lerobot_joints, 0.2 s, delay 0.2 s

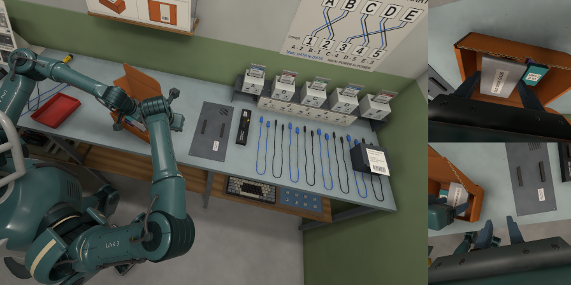R joints 141 42 -118 101 -62 72 24, 480 -162 182, 32 18 -93, 47 -88 -1, 30. L joints 116 17 -104 97 -86 79 81, 487 20 74, 34 3 -94, -4 100 1, 78. Torso joints 247. Base. Camera 210 -493 779, 46 25 -86, 59 -81 8
{"right_j1.pos": 140.6, "right_j2.pos": 41.6, "right_j3.pos": -118.4, "right_j4.pos": 101.4, "right_j5.pos": -61.7, "right_j6.pos": 71.7, "right_j7.pos": 24.3, "right_grip.pos": 27, "left_j1.pos": 116.5, "left_j2.pos": 16.5, "left_j3.pos": -103.7, "left_j4.pos": 96.8, "left_j5.pos": -85.5, "left_j6.pos": 79.1, "left_j7.pos": 81.2, "left_grip.pos": 71, "t1.pos": 247.1, "forward.pos": 0.0, "left.pos": 0.0, "turn_left.pos": 0.0}

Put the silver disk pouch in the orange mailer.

{"right_j1.pos": 140.6, "right_j2.pos": 41.6, "right_j3.pos": -118.4, "right_j4.pos": 101.5, "right_j5.pos": -61.7, "right_j6.pos": 71.7, "right_j7.pos": 24.4, "right_grip.pos": 27, "left_j1.pos": 112.5, "left_j2.pos": 16.3, "left_j3.pos": -106.6, "left_j4.pos": 98.9, "left_j5.pos": -90.5, "left_j6.pos": 75.4, "left_j7.pos": 84.5, "left_grip.pos": 62, "t1.pos": 247.2, "forward.pos": 0.0, "left.pos": 0.0, "turn_left.pos": 0.0}
